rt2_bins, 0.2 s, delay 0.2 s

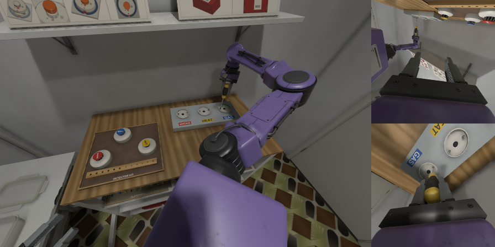R 169 -757 207, 0 -1 -100, 100 5 0, 30. L 396 82 194, 0 -100 -6, 100 0 -1, 60. Base. Head -62 49. Camera 86 -68 647, 30 -58 -75, -89 -46 0

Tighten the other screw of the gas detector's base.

0 128 128 128 128 127 127 199 128 128 128 128 128 128 91 128 128 128 128 128
